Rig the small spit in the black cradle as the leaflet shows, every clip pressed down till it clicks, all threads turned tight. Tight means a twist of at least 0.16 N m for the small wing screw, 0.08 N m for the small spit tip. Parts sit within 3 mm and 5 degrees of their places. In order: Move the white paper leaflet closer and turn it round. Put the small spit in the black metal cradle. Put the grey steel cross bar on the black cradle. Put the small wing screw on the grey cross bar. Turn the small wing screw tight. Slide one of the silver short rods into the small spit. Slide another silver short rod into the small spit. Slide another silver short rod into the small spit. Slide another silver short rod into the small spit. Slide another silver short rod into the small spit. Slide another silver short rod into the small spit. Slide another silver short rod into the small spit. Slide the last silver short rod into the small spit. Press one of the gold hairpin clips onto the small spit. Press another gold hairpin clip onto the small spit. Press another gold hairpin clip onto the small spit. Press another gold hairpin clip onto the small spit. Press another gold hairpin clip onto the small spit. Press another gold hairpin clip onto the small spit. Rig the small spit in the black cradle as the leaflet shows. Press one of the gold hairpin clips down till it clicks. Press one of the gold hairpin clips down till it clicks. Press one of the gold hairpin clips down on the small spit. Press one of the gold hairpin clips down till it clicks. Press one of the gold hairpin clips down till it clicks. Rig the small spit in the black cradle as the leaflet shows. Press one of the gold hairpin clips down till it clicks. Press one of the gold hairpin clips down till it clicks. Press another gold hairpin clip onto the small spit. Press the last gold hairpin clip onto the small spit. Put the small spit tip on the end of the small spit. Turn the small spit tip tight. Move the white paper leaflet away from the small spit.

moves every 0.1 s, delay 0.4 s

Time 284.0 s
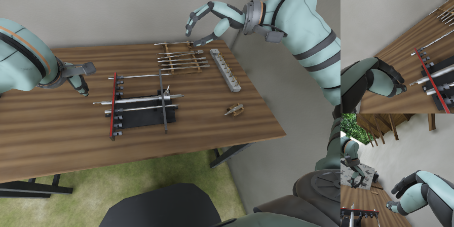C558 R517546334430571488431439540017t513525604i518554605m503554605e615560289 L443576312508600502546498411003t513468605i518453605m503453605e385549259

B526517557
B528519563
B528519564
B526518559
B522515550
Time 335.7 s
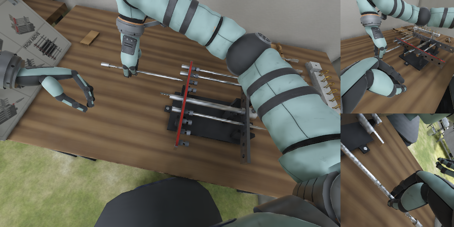C563 R478583327493596528476526406004t512530605i518546606m503547605e549551312 L458569286553569451444486418003t513468605i517453606m503453605e374543233

R504498498
hold
R502498499
hold
hold
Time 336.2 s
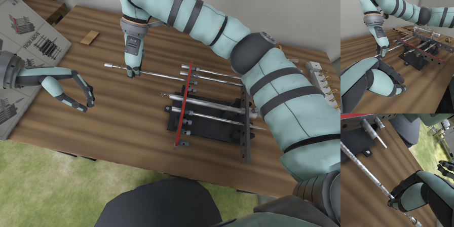C563 R481582327494596528476526406004t512530605i518546606m503547605e552550312 L458569286553569451444486418003t513468605i517453606m503453605e374543233

R503498499t502508498
R505498498t502510497i500494498m500497498
R509499497
R513499496500501500500
R518498496
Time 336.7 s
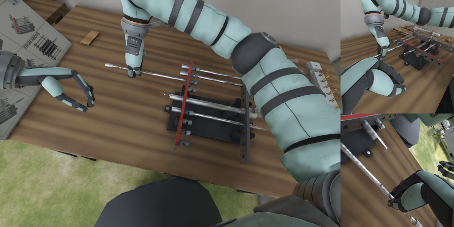C563 R481582327494596528476526406004t512530605i518546606m503547605e552550312 L458569286553569451444486418003t513468605i517453606m503453605e374543233

R523498495
R529498493
R534498492
R537499492
R537499492499500500500
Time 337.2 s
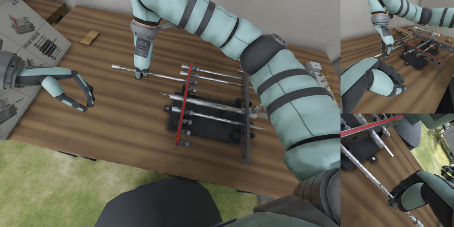C563 R488583325495596528475526407003t513530605i519546606m503547605e559551313 L458569286553569451444486418003t513468605i517453606m503453605e374543233

R533498492
R526498494
R517499496
R509499498t501507498i499495499m501498500
R504498498t500502500i500498500m500499500
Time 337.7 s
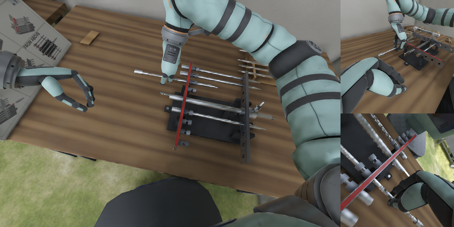C563 R507583322494596528475526407003t513530605i519546606m503547605e577551310 L458569286553569451444486418003t513468605i517453606m503453605e374543233

Rt500499500i500501500m500501500
Rt500499500i500501499
Rt500498500i500503500m500502500
Rt500498500i500503500m500503500
Rt500495500i500507500m500505500
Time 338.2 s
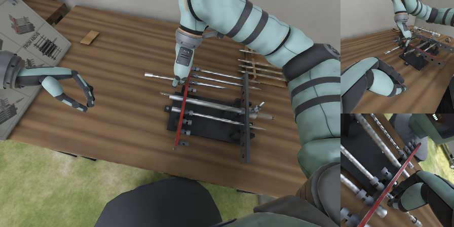C563 R513583320494596527475525406005t512529605i519546607m503548606e585551308 L458569287553569451444486418003t513468605i517453606m503453605e374543233

Rt500497499
Ri499504499
hold
hold
hold
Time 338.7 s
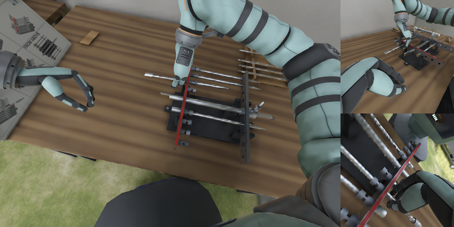C563 R513583320494596527475525406013t512526605i519551606m503552605e585551308 L458569287553569451444486418003t513468605i517453606m503453605e374543233

hold
R501497499 L503499504
R501495498 L506500510501500501500
R501490498 L511502520502500501500
R502485498 L515504530503499501500
R506482502500503500500 L519505538503498501500
R511481507499507500500 L522505542504498502500
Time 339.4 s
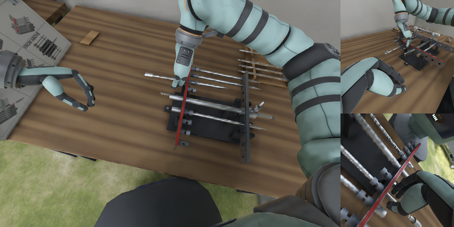C563 R513582320494596527475525406016t512525604i518554605m503554605e585551308 L458569287553569451444486418003t513468605i517453606m503453605e374544234

R518482516499511500500 L524506544504498502500
R524483525499515500500 L523506544504498502500
R527485531498519500500 L521505539504498502500
R529486534498520500500 L518504533504498501500
R530487535498520500500 L512502523
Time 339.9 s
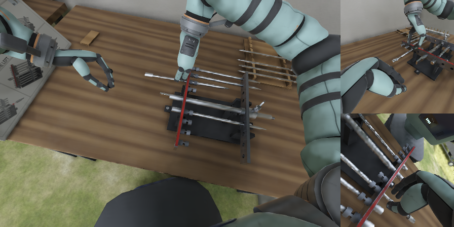C563 R516575321496596527471525408016t512525604i518554605m503554605e587545308 L467572305552573455446488417003t513468605i517453606m503453605e383549251

R531487535499521500500 L507501513502499501500
R531487535499521499500 L503500506502499501500
R530487534498520499500
R526488530499518500500
R521490526500516499500
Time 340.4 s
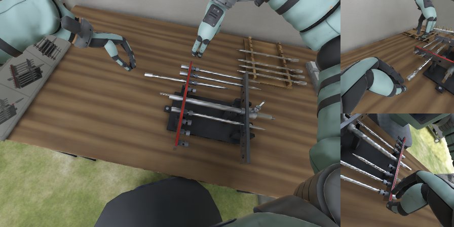C563 R531567339504597523440521422016t512525604i518554605m503554605e594539304 L476576325551576460447491415003t513468605i517453606m503453605e396551265

R515492518500511499500
R509494509500506499500
R503497503
R500498500
hold
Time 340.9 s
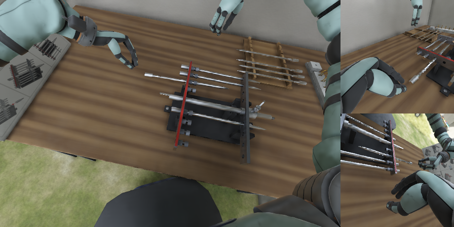C563 R547562357512598516416519448016t512525604i518554605m503554605e593534304 L477576327551577461448491415003t513468605i517453606m503453605e398551266

hold
hold
hold
R498498498
hold
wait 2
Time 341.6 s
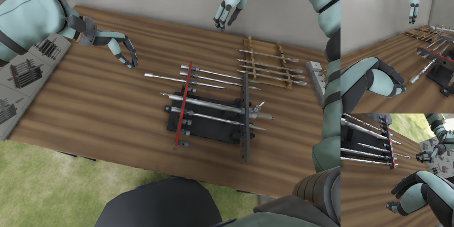C563 R549560360513598515414519453016t512525604i518554605m503554605e592533304 L477576327551577461448491415003t513468605i517453606m503453605e398551266

L500500498
L499503498
L499507497
L501510497
L502513497
L504513497
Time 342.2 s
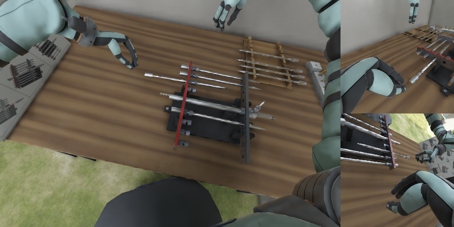C563 R549560360514598515414519453016t512525604i518554605m503554605e592533304 L477577327551577461448491415003t513468605i517453606m503453605e398551266

L507510497
L510506497
L512503497
L514500496
L514498496
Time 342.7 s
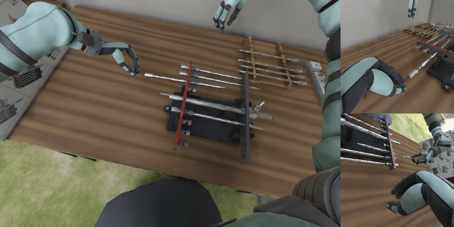C563 R549560360514598515414519453016t512525604i518554605m503554605e592533304 L479584326551577461448491415003t513468605i517453606m503453605e398555266

L515498496
L514498496
L512497497i501499500
L509497498i501498500
L506497498
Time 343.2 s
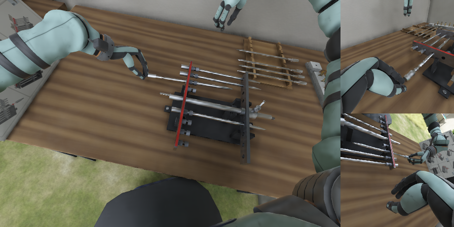C563 R549560360514598515414519453016t512525604i518554605m503554605e592533304 L486585325551577461448491415002t513468605i517454605m503453605e401556268

L503498498i500499500
L501498498
hold
hold
L499498499
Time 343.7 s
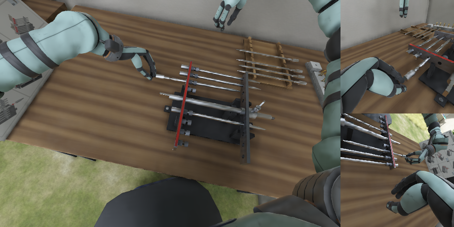C563 R549560360514598515414519453016t512525604i518554605m503554605e592533304 L491584324551577461448491415003t513468605i518453605m503453605e404556270

L498498499
hold
hold
hold
L501498498
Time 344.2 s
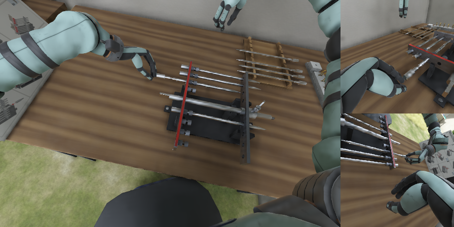C563 R549560360513598515414519453016t512525604i518554605m503554605e592533304 L491584324551577461448491415003t513468605i518452605m503453605e404556270

L503498498
L504498498
L506498497
L508498497
L509499497
L507499497
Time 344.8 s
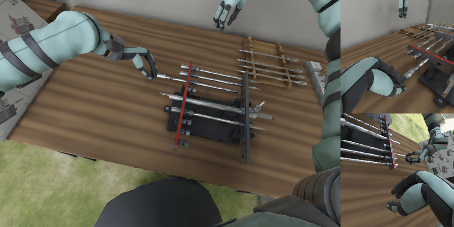C563 R549560360514598515414519453016t512525604i518554605m503554605e592533304 L492584324551577461448491415003t513468605i518453605m503453605e404556270

L505498497
L503498498
hold
hold
hold
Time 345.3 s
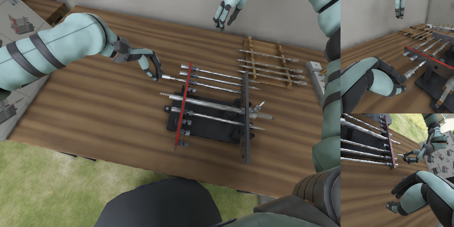C563 R549560360513598515414519453016t512525604i518554605m503554605e592533304 L496584323551577461448491415003t513468605i518453605m503453605e406556271

L501498498
L504498498
L509498497
L514498495
L518498494500501499500e511498506
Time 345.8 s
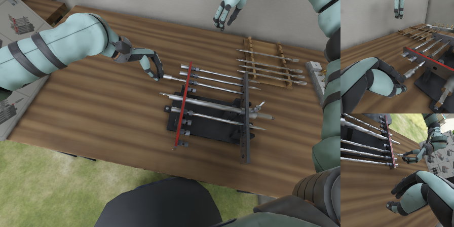C563 R549560360513598515414519453016t512525604i518554605m503554605e592533304 L497584323551577461448491415003t513468605i518453605m503453605e407555272

L520498494i500501500
R499499498 L517498495
L513498496
L508498497
L504498498i500499500
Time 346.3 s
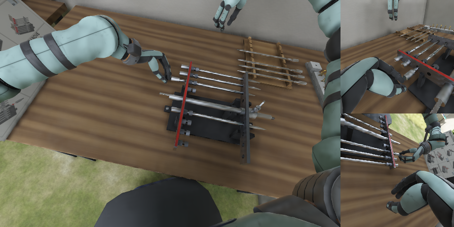C563 R549560360514598515414519453016t512525604i518554605m503554605e592533304 L504584322551577461448492415003t513468605i518453605m503453605e410555274

hold
Li500496501
hold
Li501495502
R501498498500501501500
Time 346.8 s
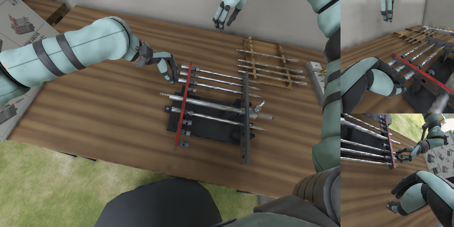C563 R549561360514598515414519453016t512525604i518554605m503554605e592533304 L510584321551577461448492415002t513468605i517456604m503453605e414554276

R504499499500504501500 L500497498i501494502
R508502500500508501500 L499495498i501494502
R516505501500514501500 L496491498i501494502
R523507502500521502500 L493485498501500500500
R529510503500527502500 L487479496502499499500
R533512505500531502500 L481475494504499498500i500502499
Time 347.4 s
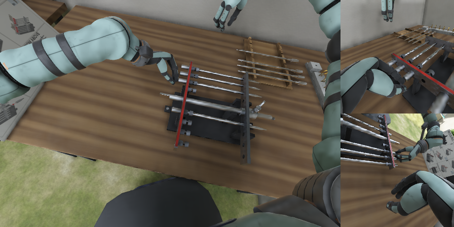C563 R550561360513598515413518455016t512525604i518554605m503554605e593533304 L509584321551577461448492415002t513468605i517455605m503453605e414554276

R534511505500532503500 L473473489507500497500i499504499
R535511505500532503500 L467472485509500495500
R535512504501533502500 L464472483510499495500
R535512504501533502500 L463472482510499495500
R535512505501532503500 L462472481511499494500
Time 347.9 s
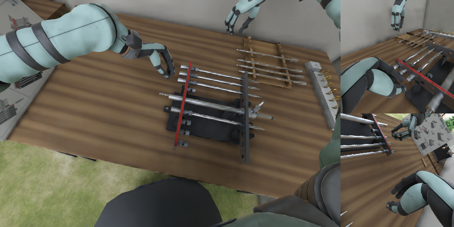C563 R563566363515599508401515496016t512525604i518554605m503554605e605536297 L504575320552577464448495414005t513468605i518449606m503453605e407550273

R535512505501532502500 L462473481511500494500
R535512504502532501500 L461473482511500494500
R534512504503532501500 L462473482511499494500
R535511504503532501500 L467476484509499495500
R535512504503532501500 L473480486507500496500
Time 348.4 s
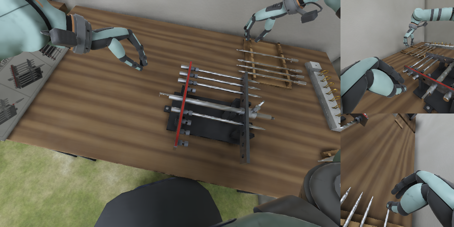C563 R583574366511599500418510556016t512525604i518554605m503554605e617536285 L485561312560577481451517415003t513468605i517453606m503453605e388547258

R535513505503532501500 L481486490505500497500
R534512505503532501500 L488491495504500498500
R531510504502529500500 L494495497
R526508503502524500500
R517505502502517500500
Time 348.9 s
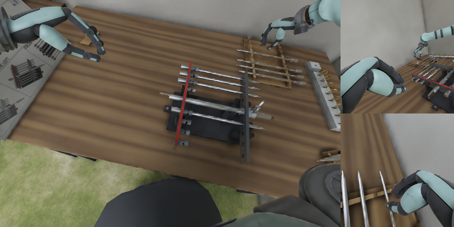C563 R603582369507600498466505594016t512525604i518554605m503554605e622533277 L466547304568574497455538419003t513468605i517453606m503453605e375547238

R510502501501510500500
R504500499500505500500
R500499499
hold
hold
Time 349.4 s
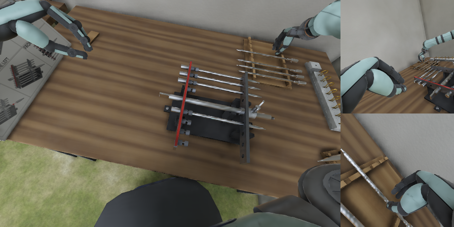C563 R618588372505600499514501599016t512525604i518554605m503554605e623533276 L463545303569573499456541420003t513468605i517453606m503453605e374547234

R499501499501500499500
R499505499501499499500
R500510499
R500512500
R500510500
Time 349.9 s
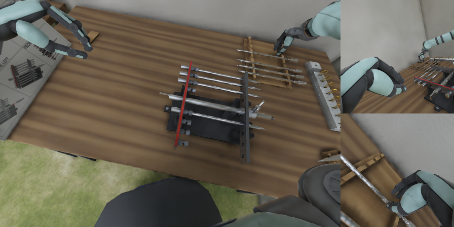C563 R619589372505600499519500598016t512525604i518554605m503554605e623534277 L463545303569573499456541420003t513468605i517453606m503453605e374547234

R500506499
R500502498
hold
hold
R499498499t500502501i500497500m500497500
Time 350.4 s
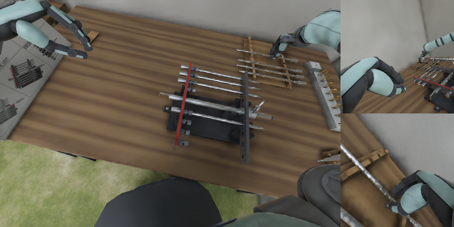C563 R620595373505600499518500598016t512525604i518554605m503554605e622536277 L463545303569573499456541420003t513468605i517453606m503453605e374547234

Rt500504501i500495500m500495500
Ri500495500
Rt500506500i500495500m501495500
Rt500506500i500495500m501495500
Rt500506500i500495500m500495500
Rt501503499i500498499m500499499
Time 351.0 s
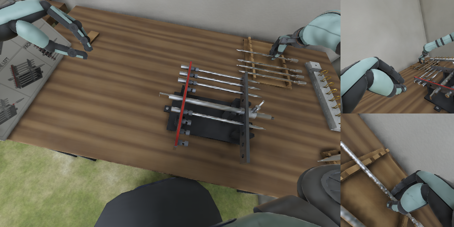C563 R620595373505600499518500598011t512527605i518551605m503551605e622536277 L463545303569573499456541420003t513468605i517453606m503453605e374547234

Rt501507497i500496498m500498498
Rt501508496
Rt501510497i500495498m500497499
Rt501509498
Rm500496499
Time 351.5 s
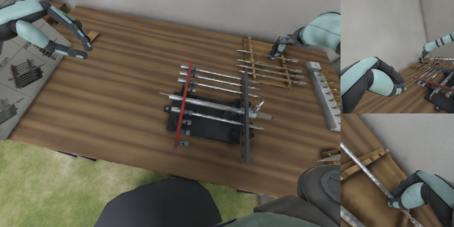C563 R620595373505600499518500598005t512530606i518547606m503547606e623536278 L463545303569573499456541420003t513468605i517453606m503453605e374547235

hold
hold
R500495499
R499491499t500508498i499495499m500497499
R498485498
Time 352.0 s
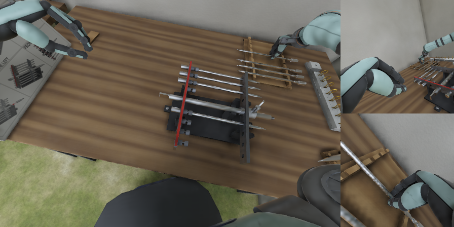C563 R620595373505600499518500598003t513531605i518547605m503547606e623536277 L463545303569573499456541420003t513468605i517453606m503453605e374547234

R497478498500499499500
R494468497500496499500
R491460495500494500500
R485457494500491500500
R479458493499488500500
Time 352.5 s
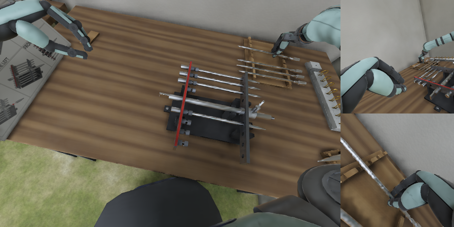C563 R619591372505600499518500598004t512531605i518547606m503547606e623535277 L463545303569573499455541420003t513468605i517453606m503453605e374547234

R472466490499484500500
R464476488499480500500
R458487486498476499500
R453494484498473499500e498498502
R450497483499472500500
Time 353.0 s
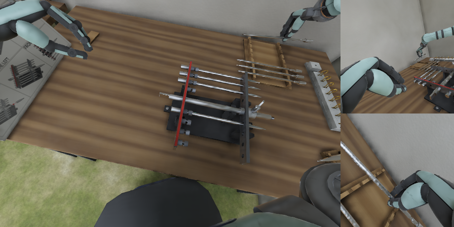C563 R611571370506600500500500600004t512530605i518547606m503547606e623529274 L463545303569573499455541420003t513468605i517453606m503453605e374547234

R449498483499471500500
R449499483498471500500
R449499483498471500500
R449500483498471499500
R449499483498471499500
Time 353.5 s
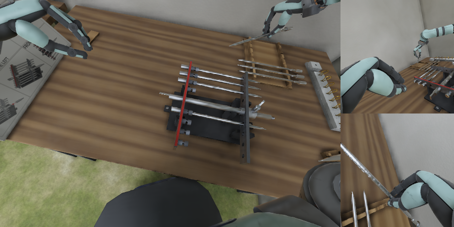C563 R587566362508600501454503589004t512530605i518547606m503547606e623526273 L463545303569573499455541420003t513468605i517453606m503453605e374547234

R449499483498471500500
R450499483498471500500e480511527
R451499483499472499500
R451499483500472499500
R451498483500472500500
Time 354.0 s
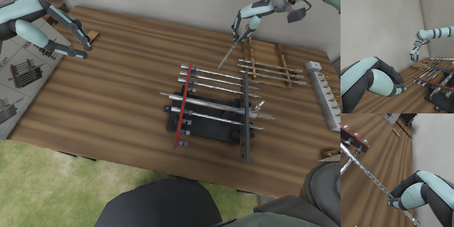C563 R559567353510599502414507550004t512530605i518547606m503547606e619531282 L463545302569573499456541420003t513468605i517453606m503453605e374547234

R452498483500472499500
R453499483500472499500
R453499483500472499500
R453499484500472499500
R453498484501472499500
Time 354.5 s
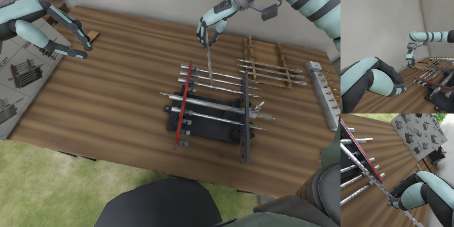C563 R532567344509599507400509498004t512530605i518547606m503547606e606537296 L463545302569573499456541420003t513468605i517453606m503453605e374547234

R453498483501472499500
R454498483501472499500
R454498483501472499500
R454499484501472499500
R455501484501473500500
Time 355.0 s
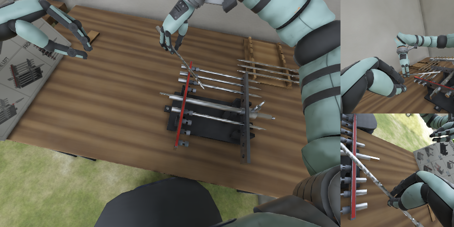C563 R505567336507599512417513446004t512530605i518547606m503547606e583540309 L463545302569573499456541420003t513468605i517453606m503453605e374547234

R458503485501475500500
R464509487501479499500
R470516488501483500500
R482522490501489500500
R493525493501494500500
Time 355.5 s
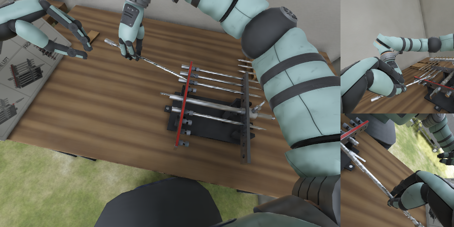C563 R479568327502599515457514411004t512531605i518547606m503547606e553539313 L463545302569573499456541420003t513468605i517453606m503453605e375547234

R504520494501496501500
R511514494
R512508496
R510504497500500500500
hold
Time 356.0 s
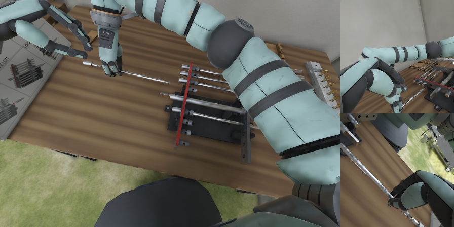C563 R468580322499599516480516403004t512531605i518547606m503547606e535543309 L463545302569572499456541420003t513468605i517453606m503453605e375547234

hold
hold
R502498499
R503498499
R507497498500500499500
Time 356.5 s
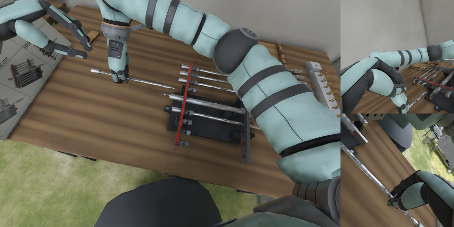C563 R472584321498599517481516403004t512531605i518547606m503547606e540548311 L463545302569572499456541420003t513468605i517453606m503453605e374547234

R511496497
R513495497500499499500
R513495497499499498500
hold
R503498499
hold
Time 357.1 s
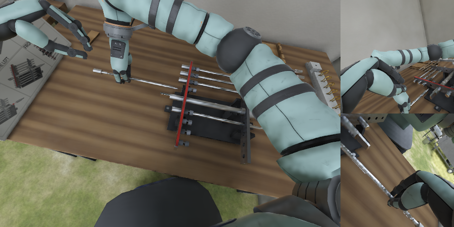C563 R474583320499599517481516403004t512531605i518547606m503547606e543548311 L463545302569572499456541420003t513468605i517453606m503453605e375547234

hold
hold
hold
R502498499
R503498500
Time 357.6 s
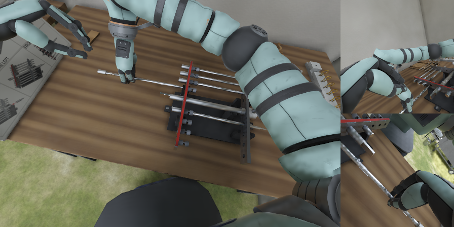C563 R477582320501599516482516403004t512531605i518547606m503547606e545547312 L463545302569572499456541420003t513468605i517453606m503453605e375547234

hold
hold
hold
R502498498500500501500
R503498498
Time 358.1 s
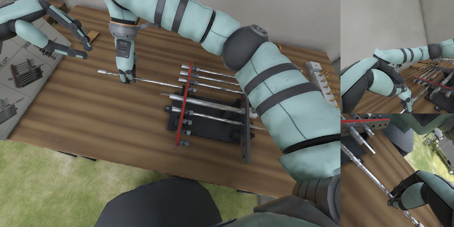C563 R478582320501599516482516403004t512531605i518547606m503547606e545547312 L463545302569572499456541420003t513468605i517453606m503453605e375547234

R505498498501500501500
R506498497
R505498497
R504498498
R503498499
